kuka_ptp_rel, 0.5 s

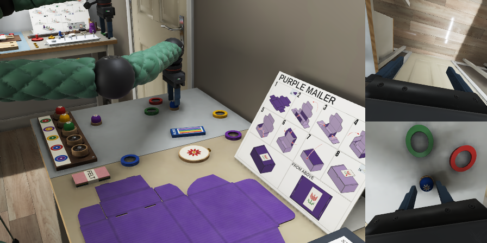R joints 90 24 -96 75 -89 84 -129, 931 -65 40, 0 0 -100, 0 100 0, 49. L joints 100 58 -89 95 96 -99 37, 810 416 232, 0 0 -100, 0 100 0, 110. Torso joints 543. Base. Camera 321 -1417 647, 39 81 -43, 90 -44 -1

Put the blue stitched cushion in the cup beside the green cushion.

R: PTP_REL {A1 -0.94, A2 -0.12, A3 -0.14, A4 -0.27, A5 -0.68, A6 -0.73, A7 -0.06}
L: PTP_REL {A1 -0.14, A2 0.06, A3 -0.07, A4 0.11, A5 -0.09, A6 0.19, A7 0.03}
SET_torso({t1 2.7})
